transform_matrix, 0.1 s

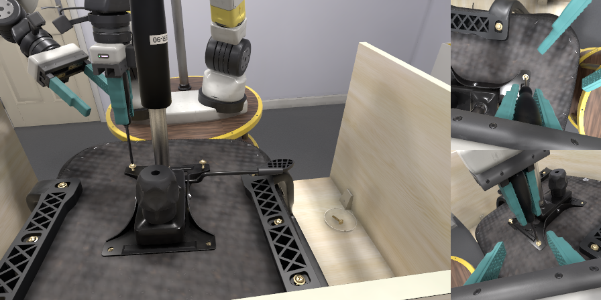R 434 -174 369, 47 68 -57, 82 -57 0, 74. L 493 -116 362, 6 -6 -100, -99 15 -7, 27. Camera 1071 21 645, -82 10 -56, 13 99 -2
right matrix: 0.325 0.821 0.469 0.434 0.467 -0.571 0.676 -0.174 0.823 -0.001 -0.569 0.369; gripper: 0.074
left matrix: -0.150 -0.987 0.059 0.493 -0.988 0.146 -0.058 -0.116 0.048 -0.067 -0.997 0.362; gripper: 0.027

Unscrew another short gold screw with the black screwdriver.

right matrix: 0.325 0.821 0.469 0.434 0.467 -0.571 0.676 -0.174 0.822 -0.001 -0.569 0.369
left matrix: -0.344 -0.937 0.058 0.493 -0.938 0.341 -0.062 -0.115 0.039 -0.075 -0.996 0.361; gripper: 0.000
